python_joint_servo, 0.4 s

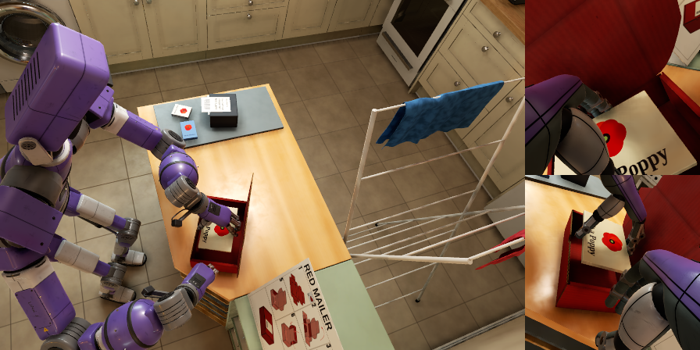R joints 56 41 -15 106 78 -88 -32, 478 -182 920, -3 8 -100, 42 91 6, 31, tips 15 24 124, 21 70 125, 4 70 125, -12 71 122. L joints 68 13 -51 112 11 -102 56, 505 -8 900, 2 -3 -100, -100 -1 -2, 96, tips 15 12 123, 21 -105 125, 4 -104 125, -13 -104 122. Torso joints 417. Base. Camera 580 -431 1986, 3 51 -86, 99 12 11
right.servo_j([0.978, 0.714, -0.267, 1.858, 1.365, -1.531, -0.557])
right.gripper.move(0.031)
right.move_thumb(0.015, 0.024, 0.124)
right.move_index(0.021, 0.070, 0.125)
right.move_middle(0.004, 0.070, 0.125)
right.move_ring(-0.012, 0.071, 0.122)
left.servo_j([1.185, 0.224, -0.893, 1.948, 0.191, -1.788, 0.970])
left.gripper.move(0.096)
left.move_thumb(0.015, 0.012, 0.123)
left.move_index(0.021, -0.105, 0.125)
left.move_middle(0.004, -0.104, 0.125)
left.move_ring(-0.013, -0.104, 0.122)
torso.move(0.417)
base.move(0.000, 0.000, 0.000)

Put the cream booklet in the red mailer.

right.servo_j([0.977, 0.711, -0.270, 1.862, 1.361, -1.529, -0.554])
right.move_ring(-0.012, 0.072, 0.122)
left.servo_j([1.180, 0.232, -0.898, 1.948, 0.194, -1.773, 0.978])
left.gripper.move(0.087)
left.move_thumb(0.015, -0.009, 0.127)
left.move_index(0.021, -0.095, 0.128)
left.move_middle(0.004, -0.098, 0.126)
left.move_ring(-0.012, -0.101, 0.122)
